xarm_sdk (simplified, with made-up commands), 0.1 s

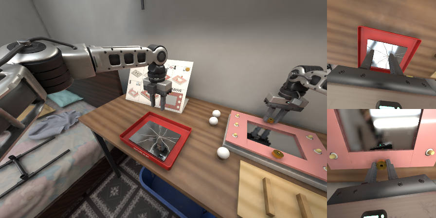R 562 -452 839, 0 0 -100, 27 96 0, 27. L 533 75 901, -1 0 -100, -47 -88 0, 42. Base. Head 6 36. Camera 127 9 1176, 81 8 -58, 10 -100 0
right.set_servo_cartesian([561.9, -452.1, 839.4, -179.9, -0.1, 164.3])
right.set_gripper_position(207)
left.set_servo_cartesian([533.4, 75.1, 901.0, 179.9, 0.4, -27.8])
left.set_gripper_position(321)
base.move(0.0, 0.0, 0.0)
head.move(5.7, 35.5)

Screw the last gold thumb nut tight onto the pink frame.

right.set_servo_cartesian([561.9, -451.6, 839.4, -180.0, -0.1, 158.6])
right.set_gripper_position(124)
left.set_servo_cartesian([533.4, 75.2, 901.0, 179.9, 0.4, -27.7])
